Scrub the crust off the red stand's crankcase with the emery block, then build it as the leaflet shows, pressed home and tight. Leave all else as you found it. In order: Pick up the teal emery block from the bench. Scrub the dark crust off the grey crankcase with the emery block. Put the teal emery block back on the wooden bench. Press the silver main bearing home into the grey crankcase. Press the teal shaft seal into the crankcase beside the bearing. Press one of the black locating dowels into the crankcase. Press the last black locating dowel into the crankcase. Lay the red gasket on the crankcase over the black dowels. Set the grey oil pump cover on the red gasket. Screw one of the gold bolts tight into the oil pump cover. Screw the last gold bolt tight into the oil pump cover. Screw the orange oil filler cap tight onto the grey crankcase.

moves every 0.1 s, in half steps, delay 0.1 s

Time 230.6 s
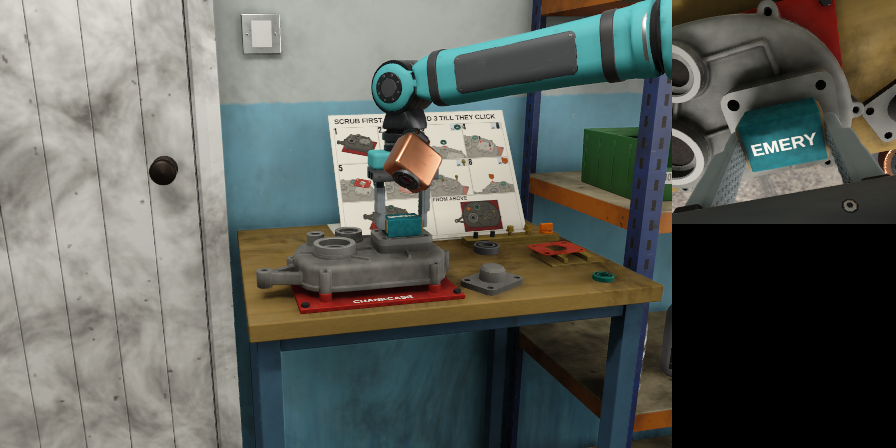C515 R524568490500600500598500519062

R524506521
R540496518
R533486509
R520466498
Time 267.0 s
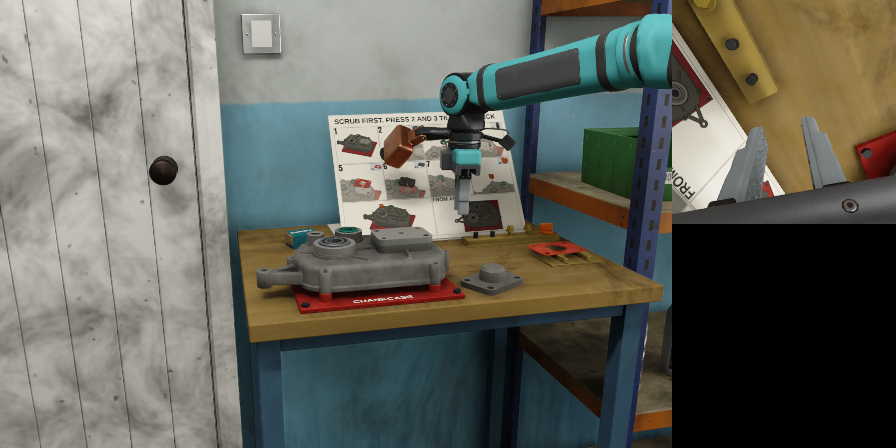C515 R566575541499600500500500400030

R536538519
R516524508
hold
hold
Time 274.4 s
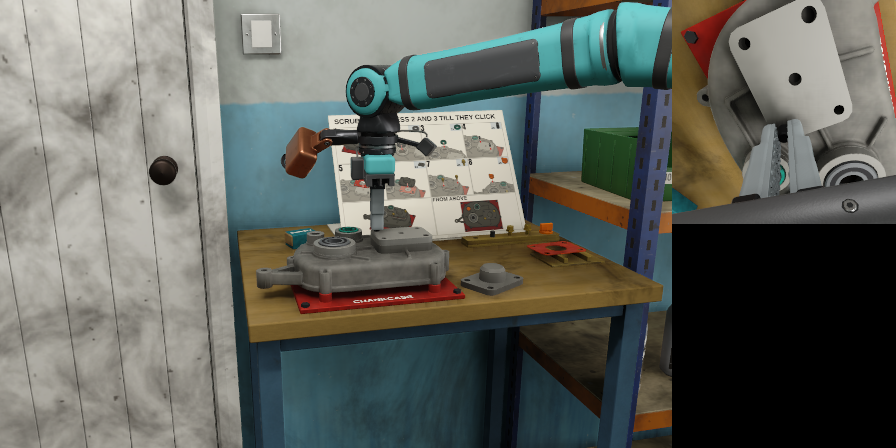C515 R516569496500600500504500400008

hold
R502500501
R502498501500500500514
hold
R503496499
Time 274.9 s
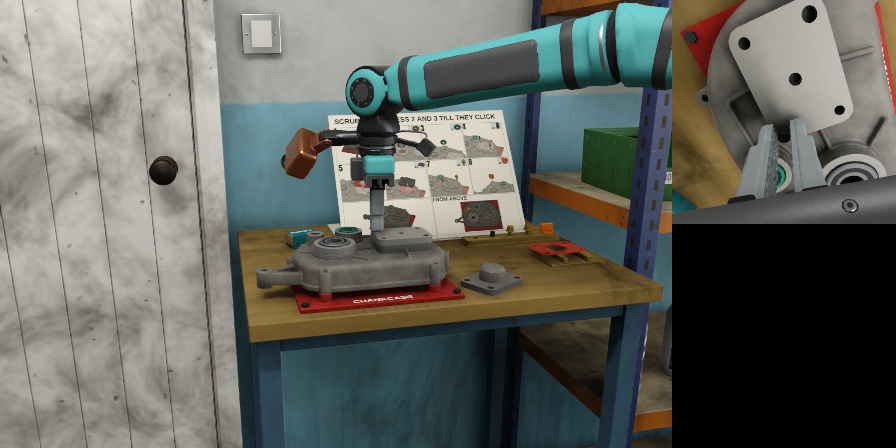C515 R516570496500600500504500400021

hold
hold
R503486499
R502478501
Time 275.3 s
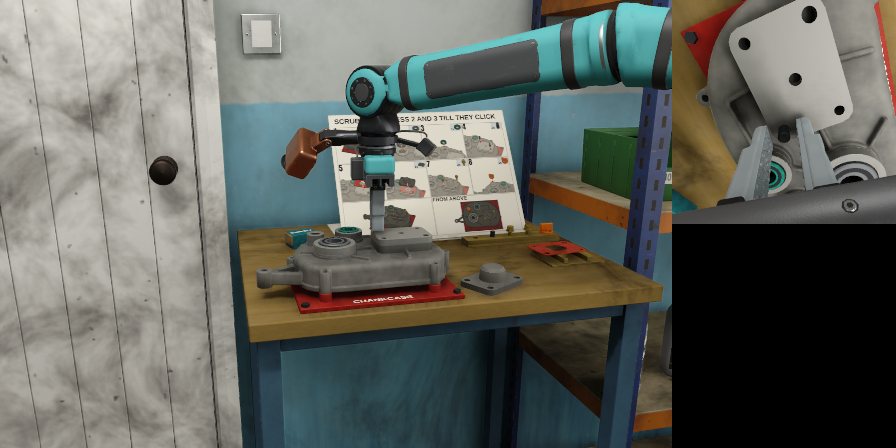C515 R516569496500600500504500400022

R502472501
R502472501
R503478499
hold
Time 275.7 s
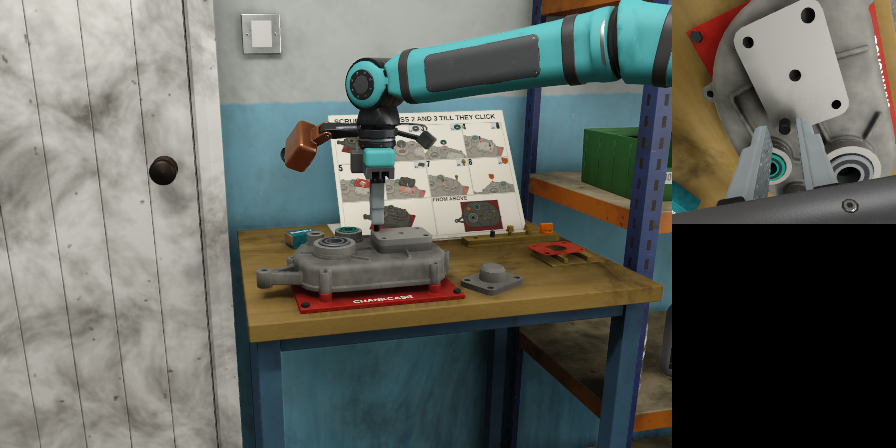C515 R516566496500600500504500400022

hold
R503496499500500500478
hold
hold
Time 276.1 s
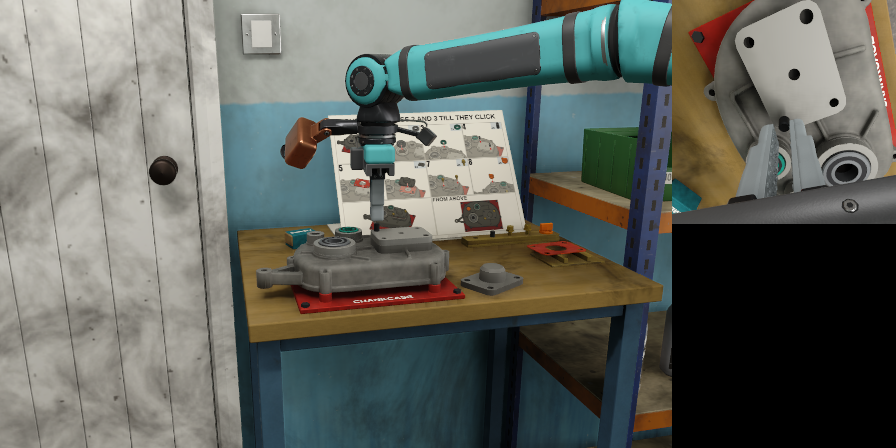C515 R516565496500600500504500400000

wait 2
R503502499
R503508499
R503516499
R503520499
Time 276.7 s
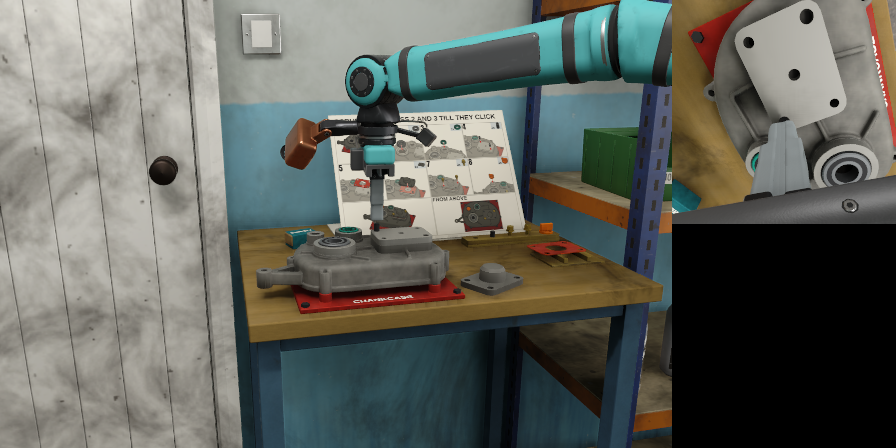C515 R516566496500600500504500400000

R502526501
R502528501
R502534501
R502540501
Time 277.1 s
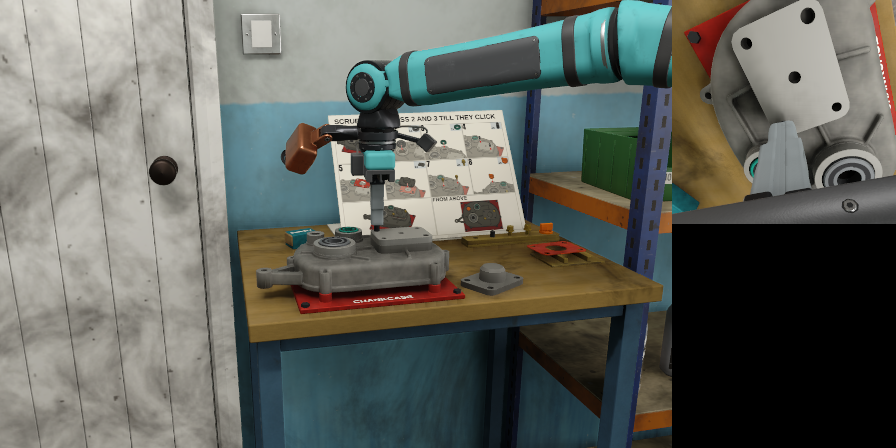C515 R517568496500600500504500400000

hold
hold
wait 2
R502522501
R502502501
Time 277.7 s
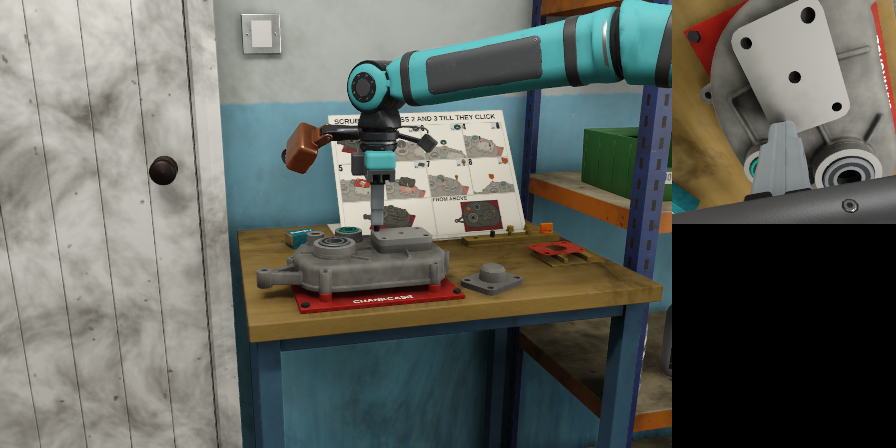C515 R517568496499600500504500400000

R502488501
R507472505
R526454517
R550442532
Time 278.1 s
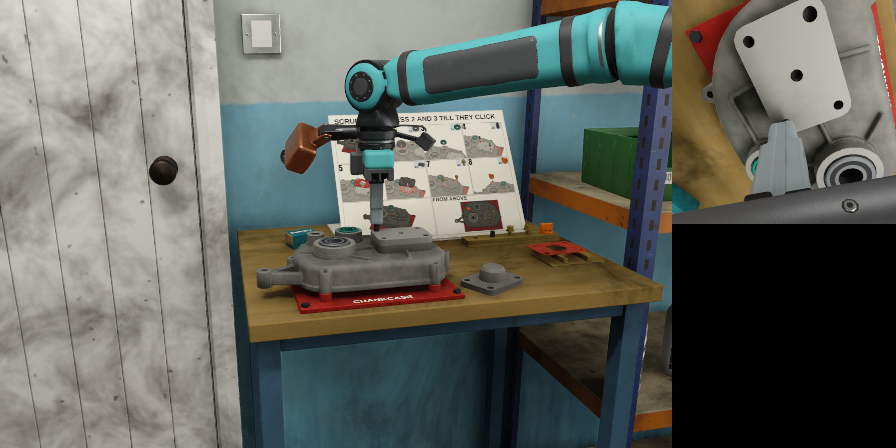C515 R517566496500600500504500400000

R581452554
R603474574
R616496585
R623512592500500500530
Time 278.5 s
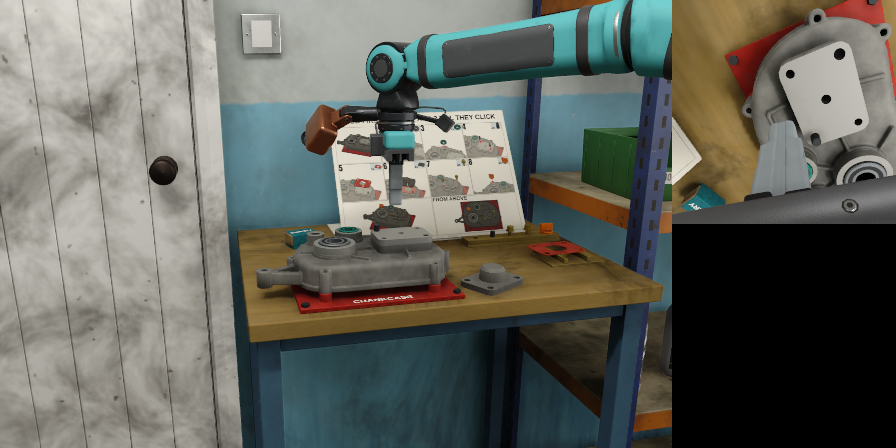C515 R529560506500600500504500400000

R624524592
R624530592
R625536590
R623538590
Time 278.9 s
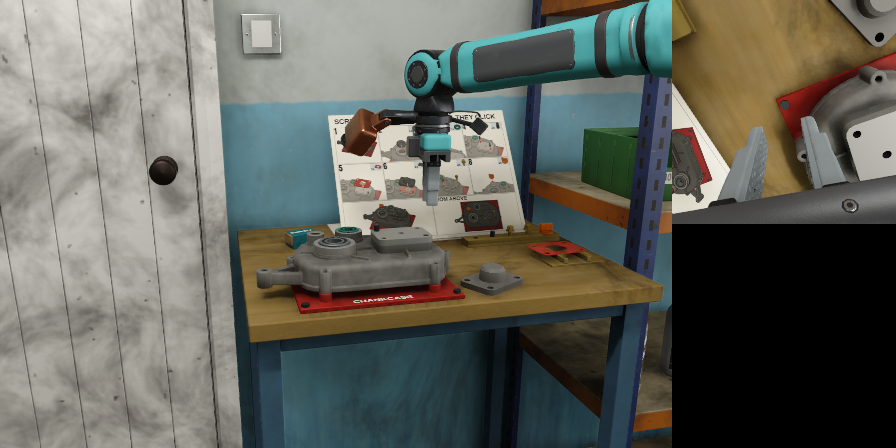C515 R547565520499600499504499400030

R621540589
R621542589
R619546590
R616546587
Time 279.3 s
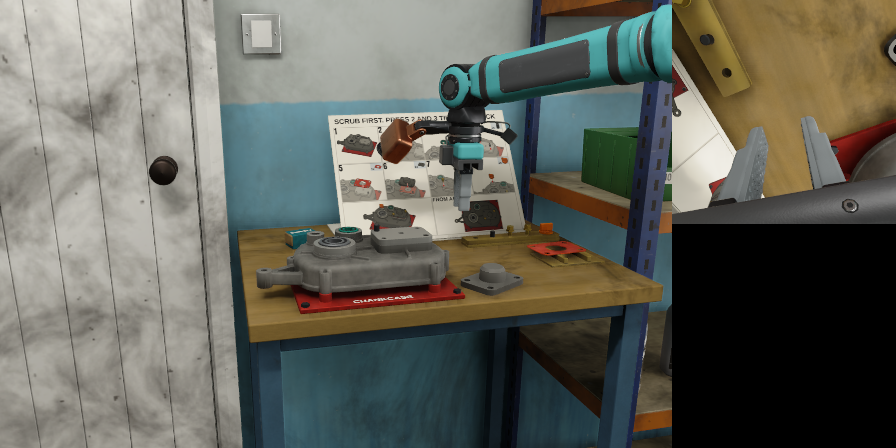C515 R563570532499600499504499400030

R604548577
R589546565
R563540543
R538532526
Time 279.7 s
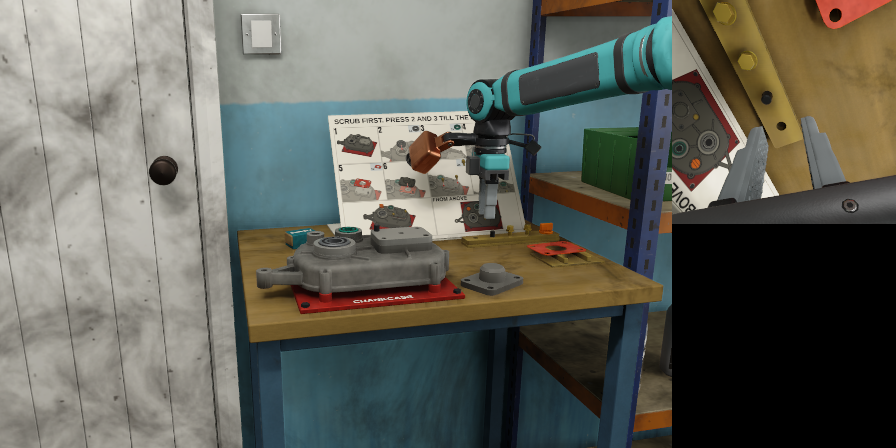C515 R578577544499600499504499400030

R519520513
R507510505
hold
R501500498
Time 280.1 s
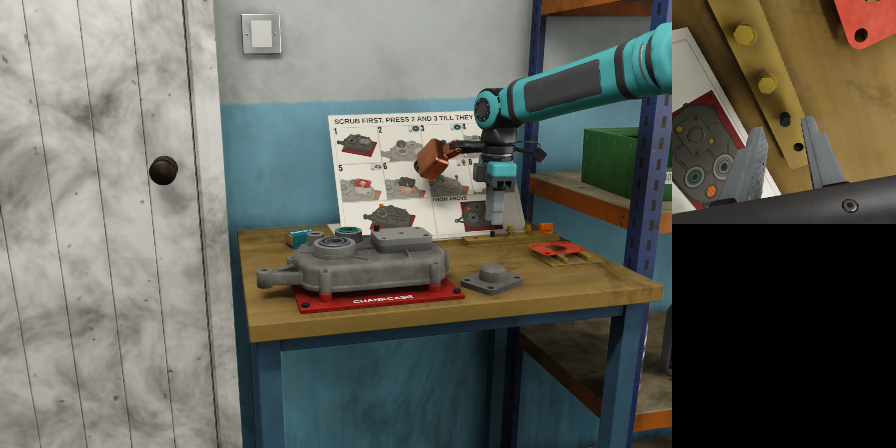C515 R581581547500600499504499400030

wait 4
R497498497
hold
hold
hold
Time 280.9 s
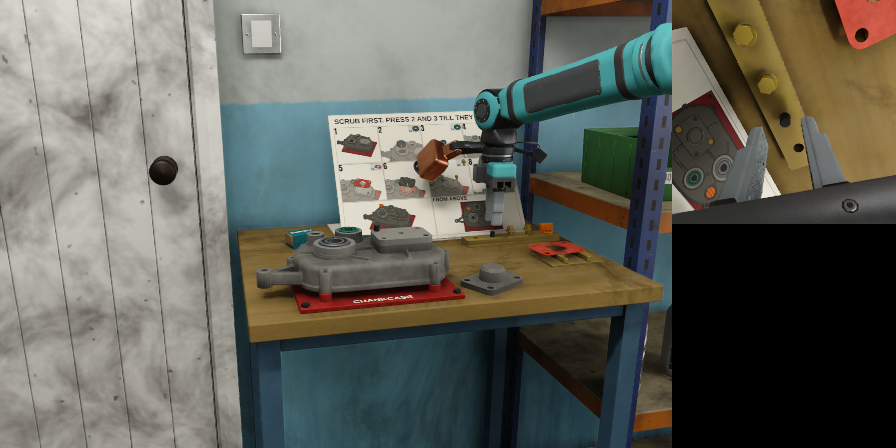C515 R581581546500600500504500400030

hold
R501504496
R501514496
R501524496
R501530496
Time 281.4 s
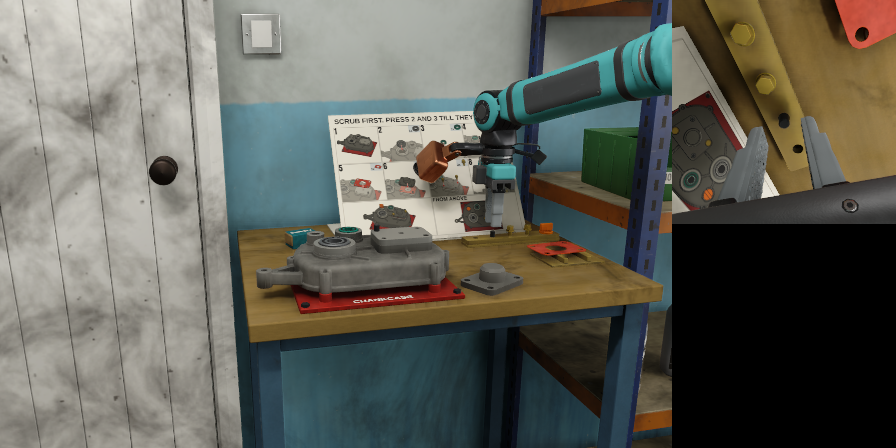C515 R581582546500600500504500400030

R501528498
R499524497
hold
hold
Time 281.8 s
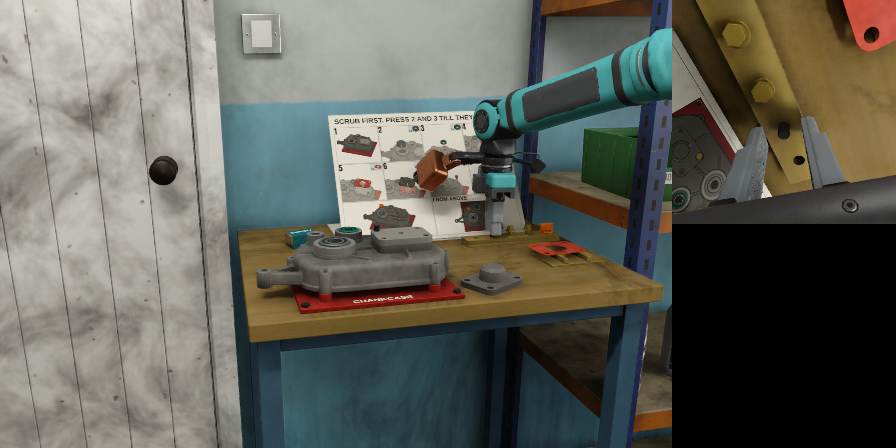C515 R581587546500600499504499400030

hold
hold
R501498498502500501470
hold
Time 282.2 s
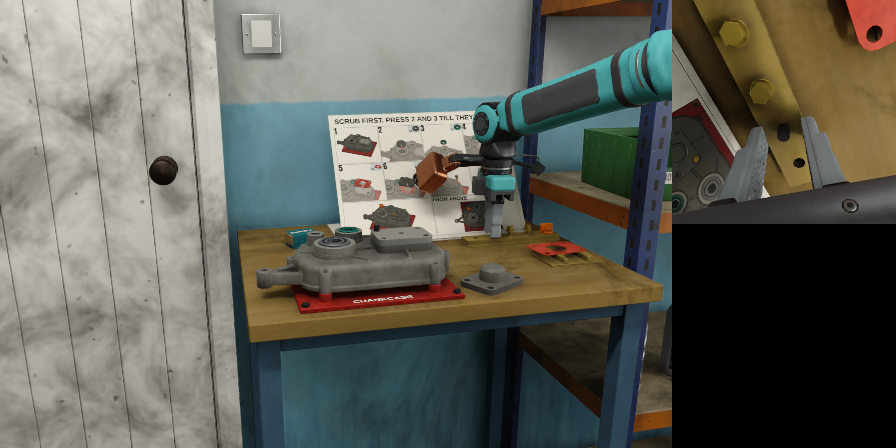C515 R581588546500600500504500400028

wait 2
R501496498
R501486498
R499472496
R494458487
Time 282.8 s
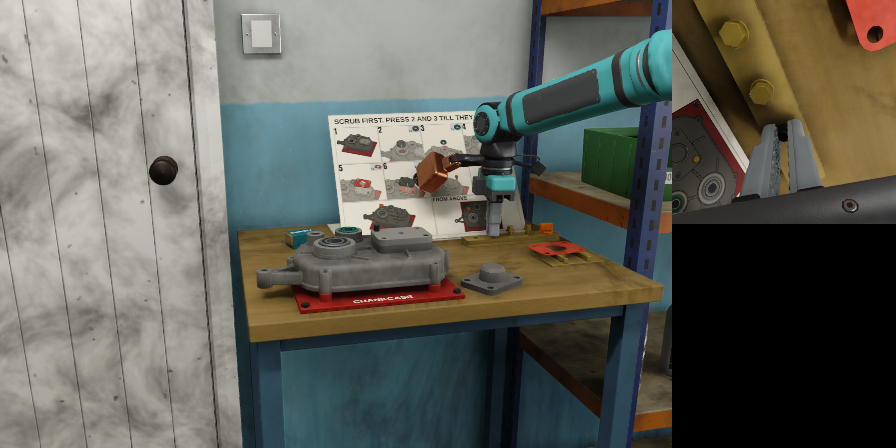C515 R581587546499600500504500400008

R483450475
R464442451
R443436427
R427432405
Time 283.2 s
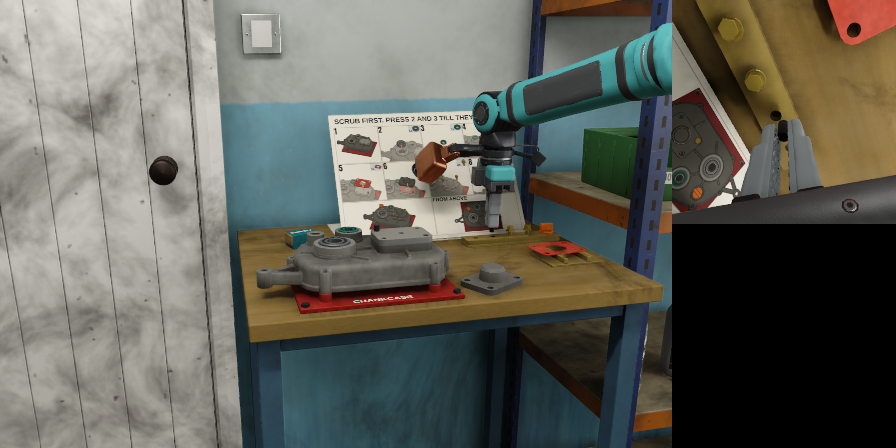C515 R578580542500600500504500400008

R419430393
R414434387
R413434385
R412438382
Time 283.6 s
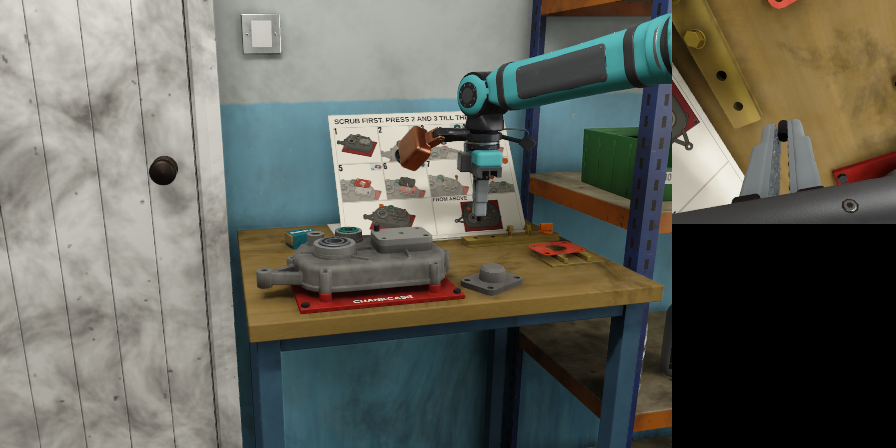C515 R568572529500600501504501400008

R412440382
R410444382
R410448382
R411456380497500501500
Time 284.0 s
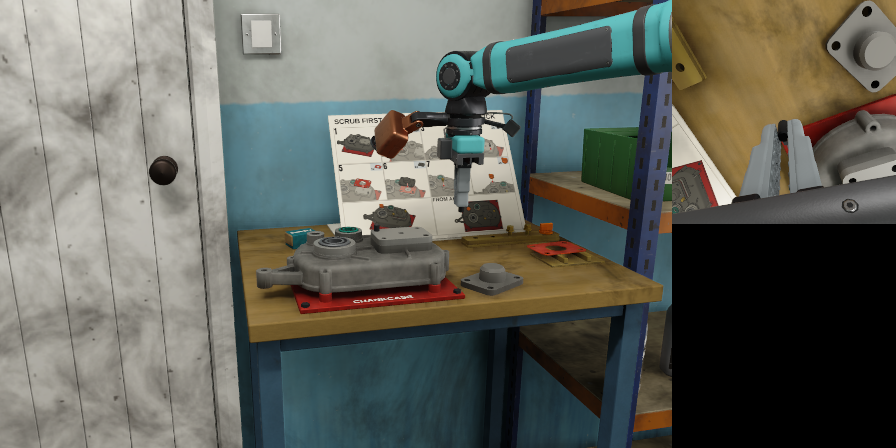C515 R555563512500600501504501400008

R412470382
R423494394
R435518414
R459532441
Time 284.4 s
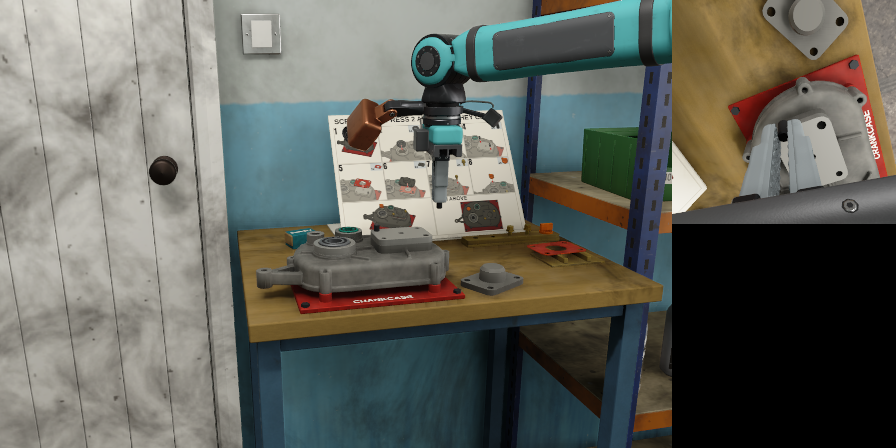C515 R542558495500600500504500400008

R478536467
R492526487
hold
R501504498
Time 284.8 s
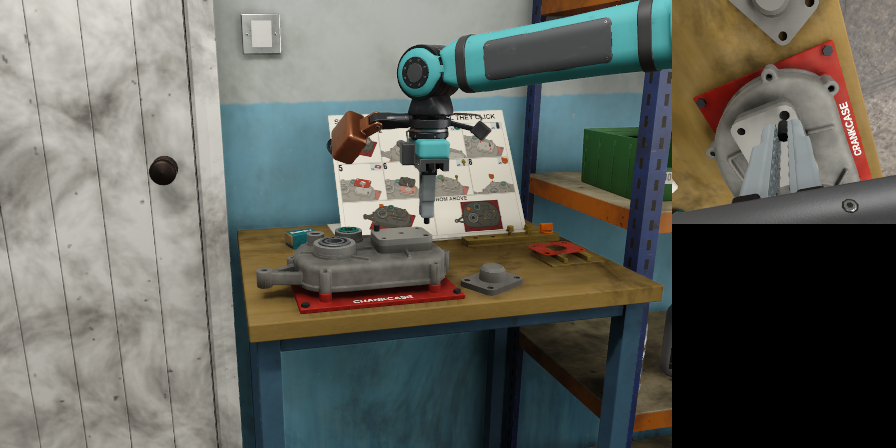C515 R537563487500600500504500400008

hold
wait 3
R502498501
R504498501
hold
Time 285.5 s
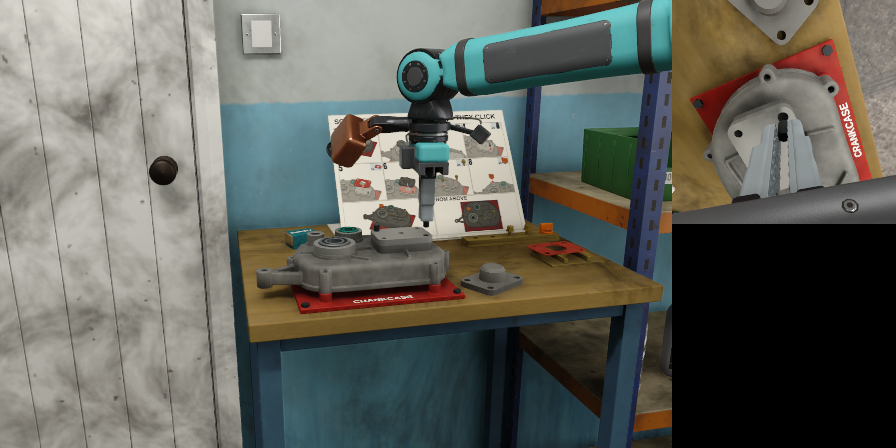C515 R537564487500600500504500400008

hold
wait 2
R503504499
R503512499
R503518499
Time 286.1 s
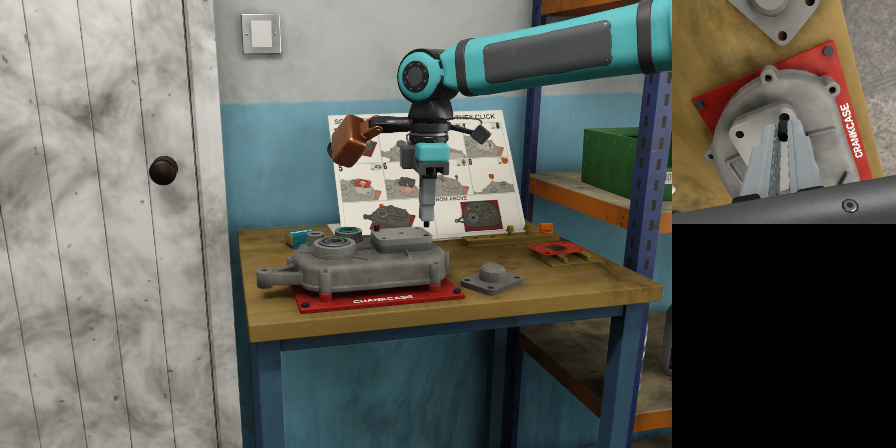C515 R537564487500600500504500400008

R503520499
R503520499
R503518499
R500518500
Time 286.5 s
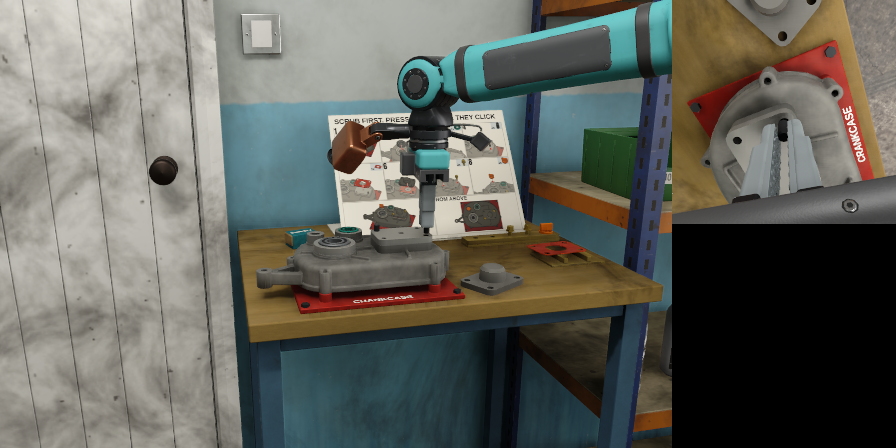C515 R537567487500600500504500400008

R502520501
R502520501
hold
hold
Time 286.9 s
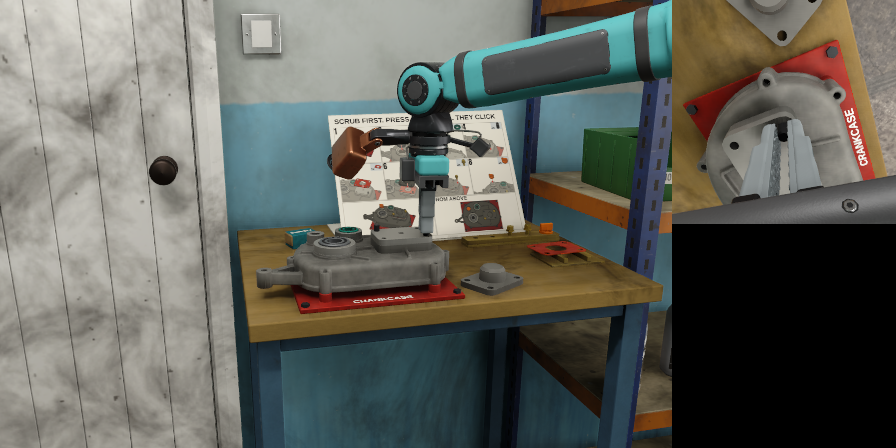C515 R537569487499600500504500400008

hold
hold
R503502499
R503498499501500498514
hold
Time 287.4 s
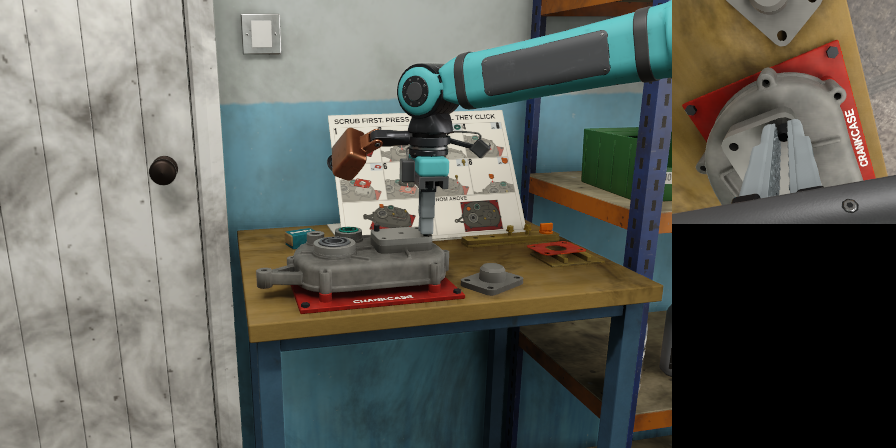C515 R537569487499600500504500400012

hold
hold
R503494499
R502488501
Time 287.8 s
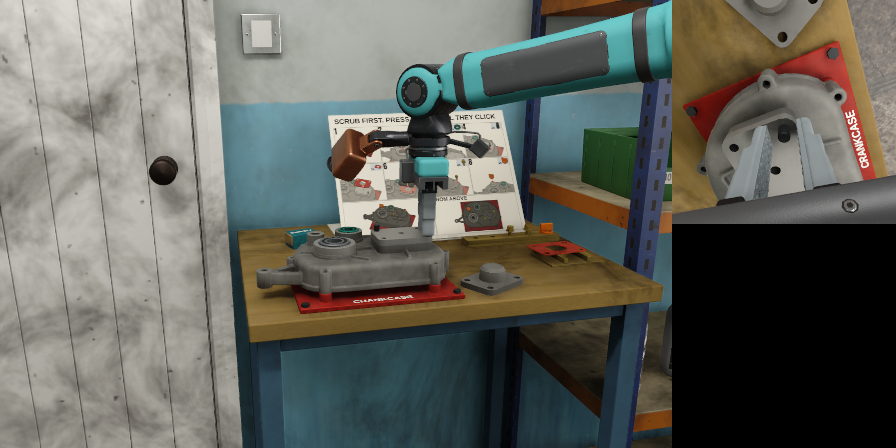C515 R537569487500600500504500400022

R502478501
R503472499
R503472499
R503478499
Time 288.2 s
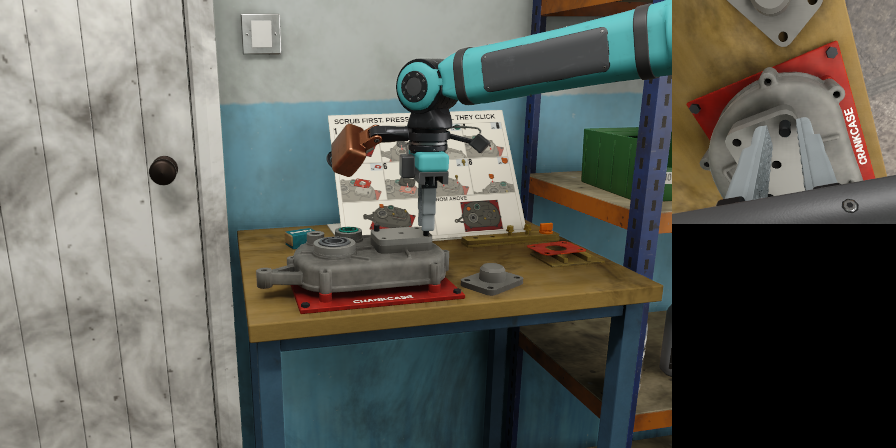C515 R537566487500600500504500400022

hold
hold
R503496499500500500478
hold
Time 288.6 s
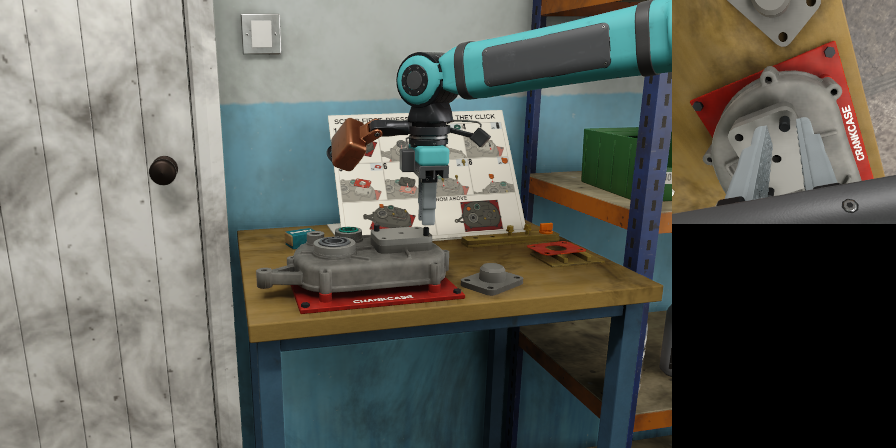C515 R537565488500600500504500400014

hold
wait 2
R501504498
R501510498
R501518498
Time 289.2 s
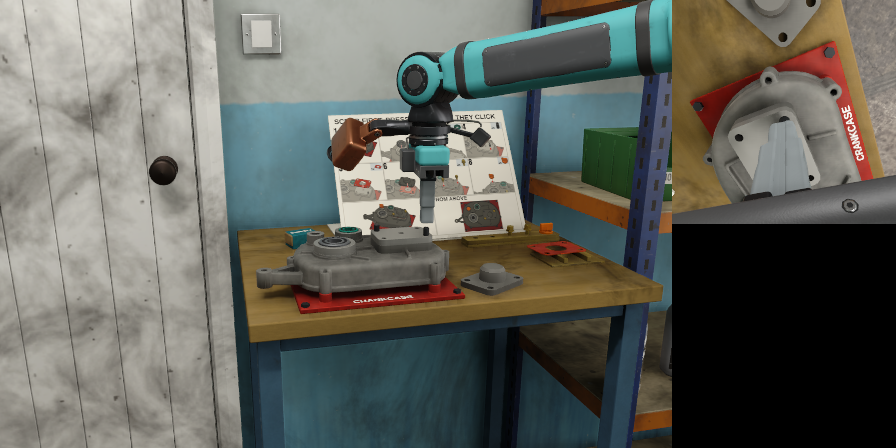C515 R537565487500600500504500400000

R503522499
R503526499
R503528499
R502536501
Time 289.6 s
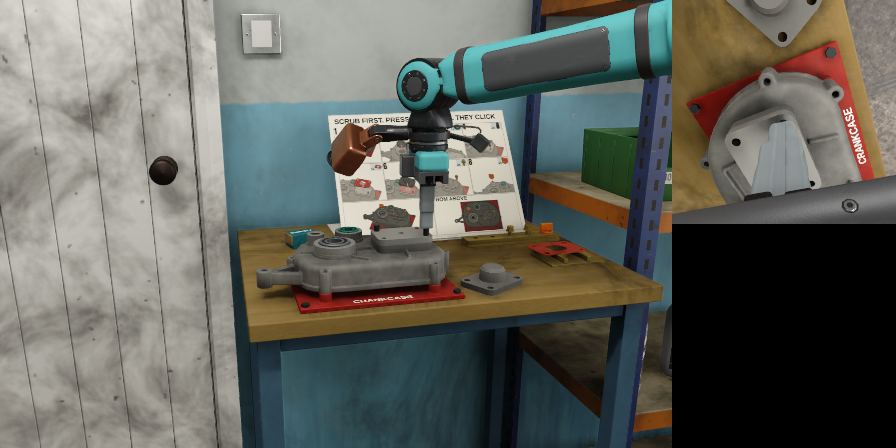C515 R537567487500600500504500400000

R502540501500500500500
R502542501
hold
hold
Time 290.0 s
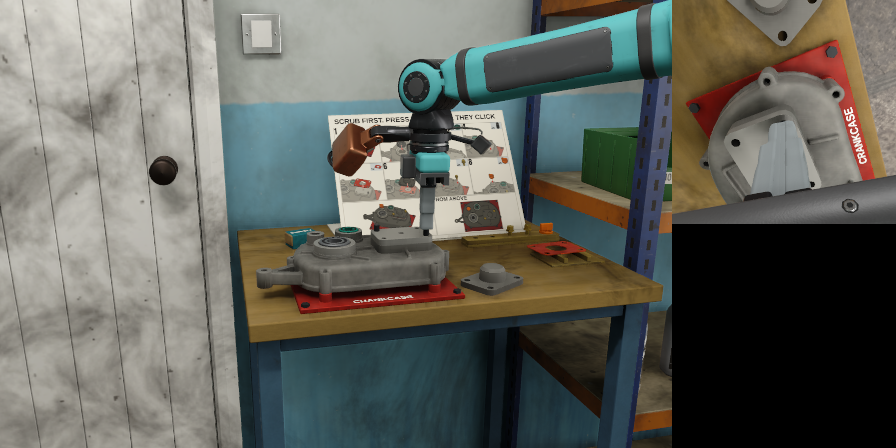C515 R537568487499600501504501400000

hold
R502522501
R502504501
R504490501499502497500
R508478503500506500500
